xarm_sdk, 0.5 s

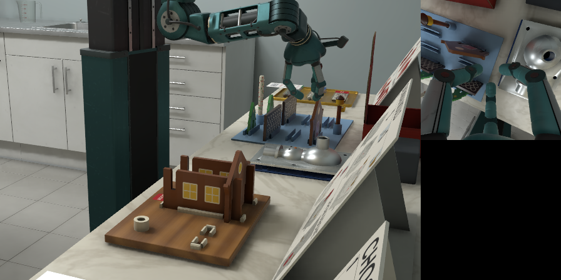R 330 175 963, 5 34 -94, -3 -94 -34, 32, tips 0 -24 153, 21 12 153, -21 12 153. Base. Camera 858 -1068 1234, -53 80 -29, 83 56 2
arm.set_servo_cartesian([330.3, 175.3, 963.2, -159.9, -2.3, -2.5])
arm.set_gripper_position(181)
arm.move_thumb(0.0, -24.0, 152.6)
arm.move_index(20.9, 12.1, 152.5)
arm.move_middle(-20.8, 12.0, 152.8)
base.move(0.0, 0.0, 0.0)

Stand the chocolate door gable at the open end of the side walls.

arm.set_servo_cartesian([311.4, 274.9, 954.1, -146.9, 0.0, 9.2])
arm.set_gripper_position(179)
arm.move_thumb(0.0, -23.6, 152.6)
arm.move_index(20.8, 11.9, 152.5)
arm.move_middle(-20.7, 12.4, 152.8)
